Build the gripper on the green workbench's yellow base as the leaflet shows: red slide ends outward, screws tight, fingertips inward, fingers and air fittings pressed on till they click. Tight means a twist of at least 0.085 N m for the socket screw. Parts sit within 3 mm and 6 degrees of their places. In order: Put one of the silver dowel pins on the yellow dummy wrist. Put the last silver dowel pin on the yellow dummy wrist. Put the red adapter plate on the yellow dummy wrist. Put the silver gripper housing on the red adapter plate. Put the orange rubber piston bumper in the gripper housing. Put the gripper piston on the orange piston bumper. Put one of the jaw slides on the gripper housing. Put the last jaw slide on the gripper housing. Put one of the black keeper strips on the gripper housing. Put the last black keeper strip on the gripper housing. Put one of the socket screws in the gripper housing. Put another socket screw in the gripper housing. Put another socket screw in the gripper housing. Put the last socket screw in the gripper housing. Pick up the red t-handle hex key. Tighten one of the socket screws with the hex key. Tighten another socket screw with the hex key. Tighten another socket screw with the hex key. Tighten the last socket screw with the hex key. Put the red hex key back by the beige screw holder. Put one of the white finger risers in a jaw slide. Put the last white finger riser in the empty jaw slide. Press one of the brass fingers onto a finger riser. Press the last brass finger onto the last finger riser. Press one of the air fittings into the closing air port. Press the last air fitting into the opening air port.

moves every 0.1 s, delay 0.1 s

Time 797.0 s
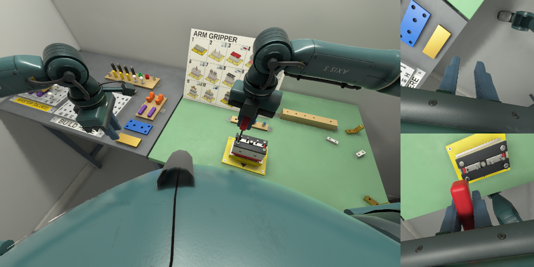C556 R533592320500600501591500458017e605544302 L438598314500600500513500401024e379536269 E494555

R500503500500558500500
R500503500500537500500
R500503500500515500500
hold
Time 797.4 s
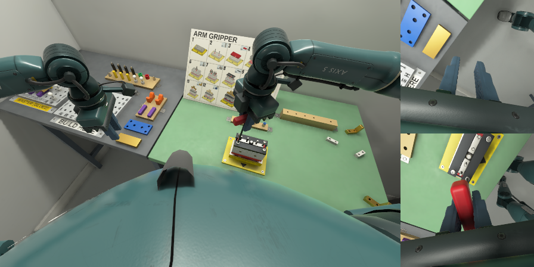C556 R533592320501600501538500408017e605545302 L438598314500600500513500401024e379536269 E494555

hold
R500497500500499500500
R500493500500494500500
R500492500500475500500
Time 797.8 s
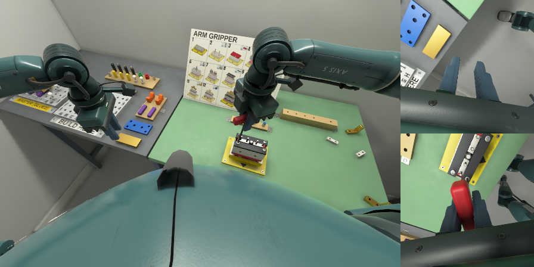C556 R533592319501600501537500407017e605545302 L438598314500600500513500401024e379536269 E494555

R500494500500455500500e501494500
R500497500500444500500e501494500
R500499500500440500500
R500500500500439500500
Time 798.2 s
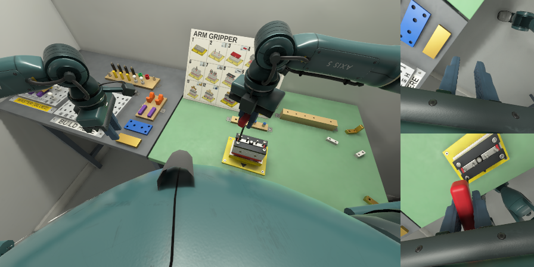C556 R533590320501600501586500448017e605542302 L438598314500600500513500401024e379535269 E494555

R500500500500439500500
R500500500500439500500
R499499500500440500500
R499499500500439500500e500498500
